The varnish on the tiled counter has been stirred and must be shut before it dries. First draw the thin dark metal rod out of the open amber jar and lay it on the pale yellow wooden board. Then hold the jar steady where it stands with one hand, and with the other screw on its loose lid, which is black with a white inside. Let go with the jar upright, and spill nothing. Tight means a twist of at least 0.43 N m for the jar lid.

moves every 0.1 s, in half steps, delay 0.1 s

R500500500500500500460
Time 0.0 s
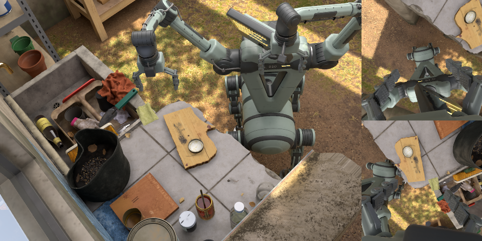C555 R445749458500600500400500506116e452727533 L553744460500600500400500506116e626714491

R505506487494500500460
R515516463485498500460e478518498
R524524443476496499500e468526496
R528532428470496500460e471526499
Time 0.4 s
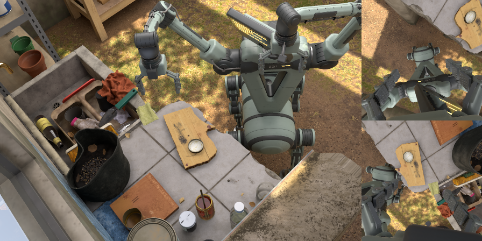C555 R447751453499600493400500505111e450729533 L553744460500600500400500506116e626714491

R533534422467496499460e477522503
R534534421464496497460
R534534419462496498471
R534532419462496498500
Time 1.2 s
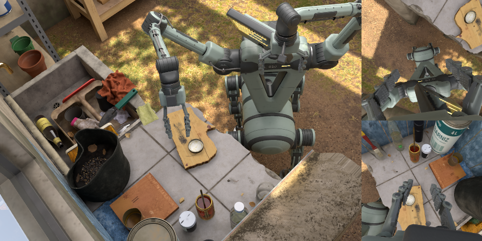C555 R461766418502584445400502498050e440738531 L553744460500600500400500506116e626714491

R534534419464496497500e491508484
R533534417464496497500
R534532419463496500500
R532534420463496500500
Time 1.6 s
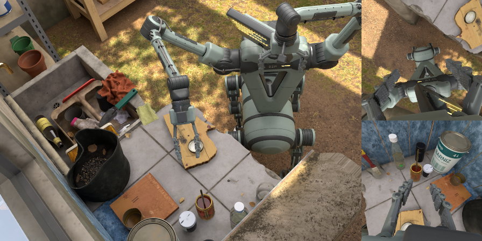C555 R469774400504566425400501495050e438739527 L553744460500600500400500506116e626714491

R529530429467496499500
R526526442473496498500e513492462
R517516463482496499500e500506470
R507508484e496506486
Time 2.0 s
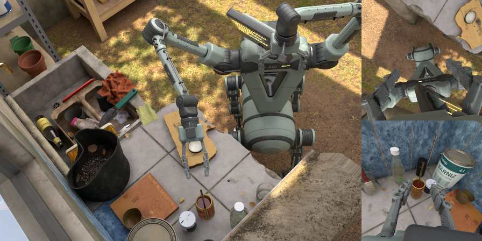C555 R475780386507549413400500492050e441737519 L553744460500600500400500506116e626714491

Re498502496
hold
R500500500500500500480
R501502491
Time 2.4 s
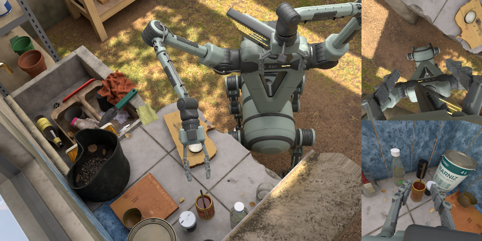C555 R475780385508547412400500491050e441737517 L553744460500600500400500506116e626714491

R503502477
R506504463e508500462
R505506455e501510454
R503504455e501512456
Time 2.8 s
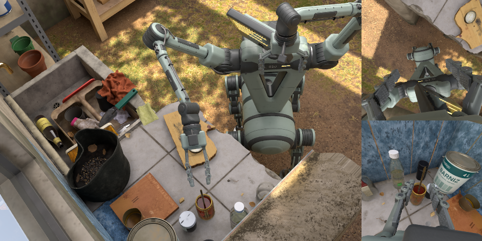C555 R476781379508548412400500491036e442737513 L553744460500600500400500506116e626714491

R504502462498500501500e502512462
R503502475e498510475
Re498506490
hold
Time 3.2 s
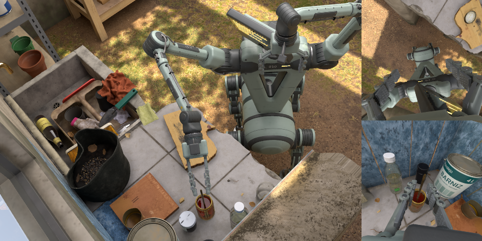C555 R477782372507547412400500492030e442739504 L553744460500600500400500506116e626714491

R500498500500500500470
hold
hold
hold
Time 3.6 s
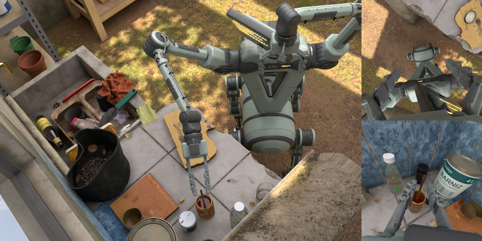C555 R477781372507547412400500492030e442740504 L553744460500600500400500506116e626715491

hold
hold
hold
hold
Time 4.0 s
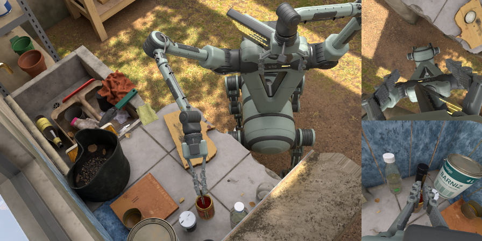C555 R477781372507547412400500492006e442740504 L553744460500600500400500506116e626715491

hold
hold
hold
R501476502
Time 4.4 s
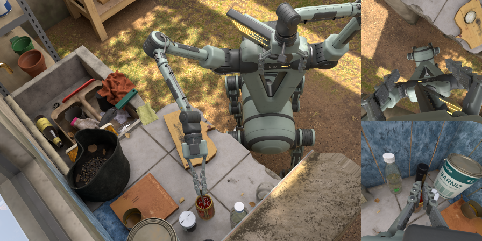C555 R477781372507547412400500492005e442740504 L553744460500600500400500506116e626715491

R501450502
R501430502
R500420500
R499416498
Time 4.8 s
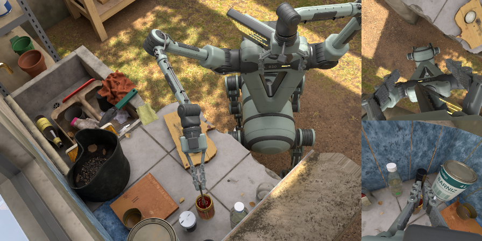C555 R477770372507547412400500492005e443739506 L553744460500600500400500506116e626715491

R499414498
R500414500
R500416500
R500428500
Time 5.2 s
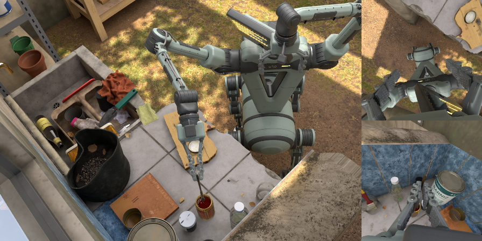C555 R477751372507548412400500491005e445737505 L553744460500600500400500506116e626715491

R502444499
R500468500
hold
R500500500
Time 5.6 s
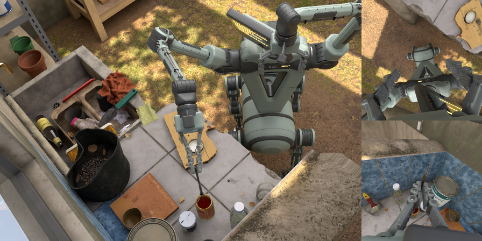C555 R477741372507547412400500492005e447735504 L553744460500600500400500506116e626715491

hold
hold
hold
hold
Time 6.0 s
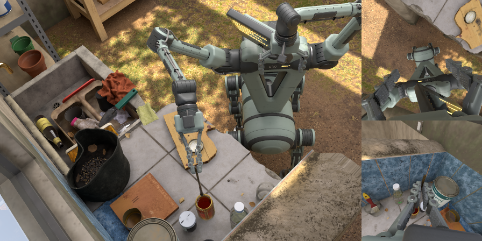C555 R477741372507547412400500492005e447735504 L553744460500600500400500506116e626715491

hold
hold
hold
hold
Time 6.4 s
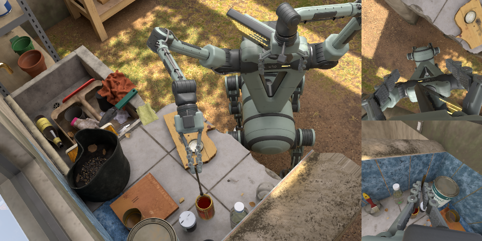C555 R477741372507547412400500492005e447735504 L553744460500600500400500506116e626715491

R499502498e499494503 L500494500e500492500
Re495486504 L500484500e500482500
Re493478505 L500476500e500474500
Re492476506 L500472500e500470500
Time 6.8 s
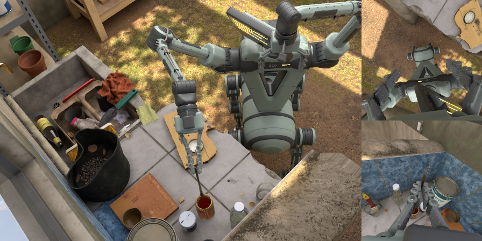C555 R477741372507547412400500492005e447733504 L553742460500600500400500506116e626713491

Re492474506 L500468500e500468500
R500500500e493474505 L500470500e500470500
Re494480502 L500476500e500476500
R501498502 L500486500e500486500
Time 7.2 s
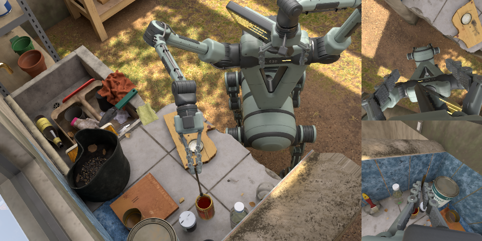C555 R477741372507547412400500492005e445728505 L553736460500600500400500506116e626706491

R500500500
hold
hold
hold
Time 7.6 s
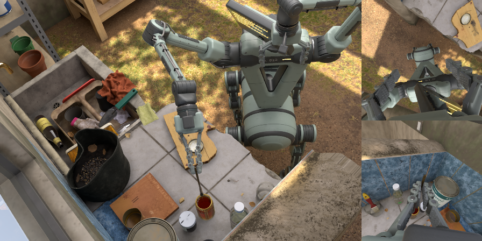C555 R477741372507547412400500492005e445726505 L553734460500600500400500506116e626704491

hold
hold
hold
L492504486501496508472
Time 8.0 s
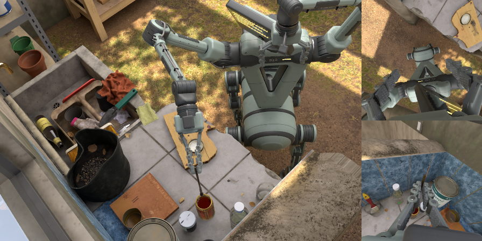C555 R477741372507547412400500492005e445726505 L553734460500600500400500506116e626704491

L483510470502490516500
L478516457504486524500
L473518451503484529500e527514476
L471520445502482532500e531520470
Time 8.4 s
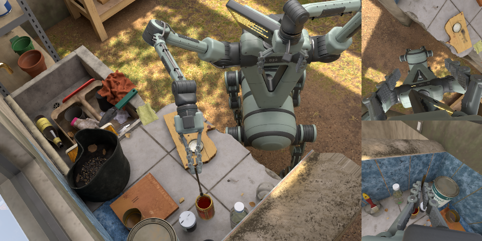C555 R477741372507547412400500492005e445726505 L549736453486599502401486498108e628706487

L469520441503482533500e537530454
L470520439504482535500
L468520439504482535500
L469520441503482533500
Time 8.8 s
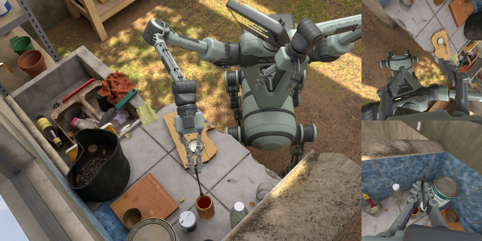C555 R477741372507547412400500492005e445726505 L543740442465594501407465485088e635712479

L469520441503482533500
L469520441503480533500e528526480
L469520441503480533500e527526480
L469518441503482533500e525530477
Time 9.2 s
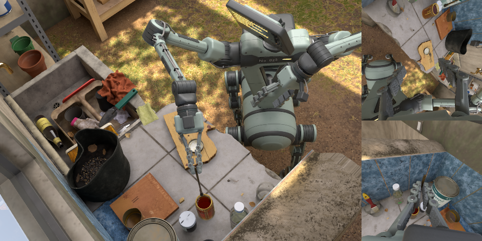C555 R477741372507547412400500492005e445726505 L536745429443582497422445472088e641718473

L471520441504482535500e524532475
L471520441504482535500
L469518441503482533500
L469520441503480533500
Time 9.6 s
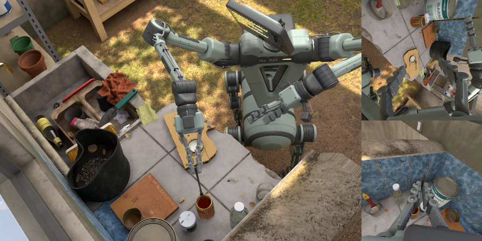C555 R477741372507547412400500492005e445726505 L528750414423563489446426459088e646725467

L471520441503480533500
L471518441503482533500
L471518441503482533500
L472520442503482533500
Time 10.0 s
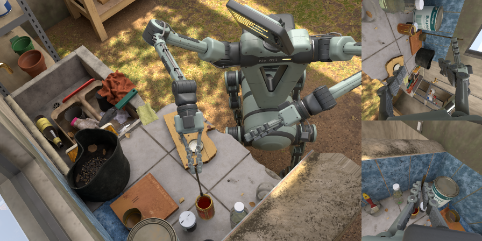C555 R477741372507547412400500492005e445726505 L522754401412543479472417451088e648733460

L473518446504482531500
L476514453502486525500
L481510465502488521500
L492506480501492513500
